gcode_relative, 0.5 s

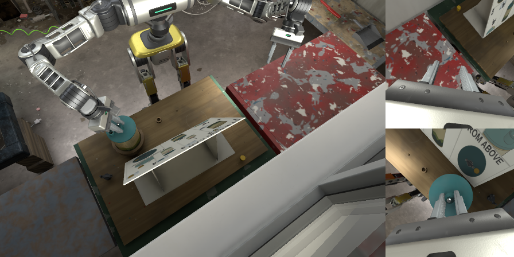R 469 -335 1065, 16 30 -94, 89 -45 1, 21. L 486 333 1106, 41 -41 -82, -71 -71 0, 50. Base. Camera 869 -260 1793, -35 21 -91, 44 90 3

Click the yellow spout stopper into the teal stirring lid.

T1 G91 G1 X0.2 Y0.3 Z9.4 A0.2 B-0.1 C0.1 S36.5
